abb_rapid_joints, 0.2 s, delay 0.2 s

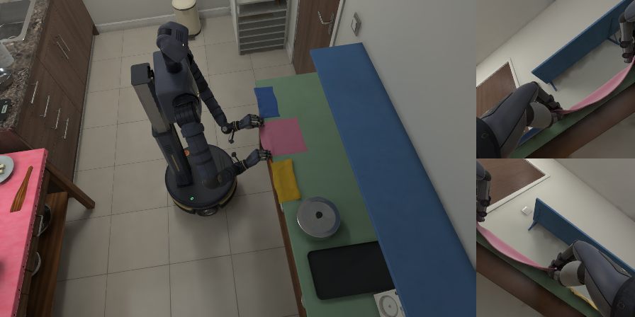R joints 10 47 -76 83 -104 -81 145, 451 -254 790, 96 9 -26, 26 9 96, 0, tips 15 40 125, 22 52 126, 4 49 125, -13 47 122, -27 49 110. L joints 11 9 -74 69 -111 -72 124, 458 -50 789, 95 -16 -26, -25 11 -96, 0, tips 15 -39 125, 21 -50 125, 4 -49 126, -13 -47 122, -28 -49 109. Torso joints 714. Base. Camera 192 -1178 2378, 5 50 -86, 98 -19 -6
T_ROB_R: MoveAbsJ [10.4,47.1,-75.6,82.8,-104.4,-81.1,145.1], vmax, fine, tool0;
T_ROB_R: g_MoveTo 0.0;
T_ROB_R: Set_thumb [14.8,40.1,125.1];
T_ROB_R: Set_index [21.7,52.2,126.1];
T_ROB_R: Set_middle [3.9,49.2,125.1];
T_ROB_R: Set_ring [-12.7,47.3,121.6];
T_ROB_R: Set_little [-27.1,49.0,109.7];
T_ROB_L: MoveAbsJ [11.4,8.6,-74.1,68.7,-111.5,-71.5,124.4], vmax, fine, tool0;
T_ROB_L: g_MoveTo 0.0;
T_ROB_L: Set_thumb [14.5,-39.4,125.2];
T_ROB_L: Set_index [21.5,-49.7,125.4];
T_ROB_L: Set_middle [3.9,-49.3,126.2];
T_ROB_L: Set_ring [-12.9,-46.6,121.5];
T_ROB_L: Set_little [-27.9,-48.5,109.4];
Set_torso [714.4];
Set_base [0.0,0.0,0.0];

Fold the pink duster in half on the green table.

T_ROB_R: MoveAbsJ [10.2,47.3,-75.6,83.3,-104.4,-81.1,144.8], vmax, fine, tool0;
T_ROB_R: Set_thumb [17.1,60.5,117.4];
T_ROB_R: Set_index [20.0,39.3,121.3];
T_ROB_R: Set_middle [4.1,45.0,123.6];
T_ROB_R: Set_ring [-12.7,47.2,121.6];
T_ROB_R: Set_little [-27.0,48.9,109.7];
T_ROB_L: MoveAbsJ [11.4,8.8,-74.1,69.2,-111.4,-71.4,124.1], vmax, fine, tool0;
T_ROB_L: Set_thumb [16.7,-59.4,117.7];
T_ROB_L: Set_index [20.1,-38.7,121.5];
T_ROB_L: Set_middle [4.5,-42.6,122.7];
T_ROB_L: Set_ring [-12.9,-46.4,121.5];
T_ROB_L: Set_little [-27.8,-48.5,109.4];
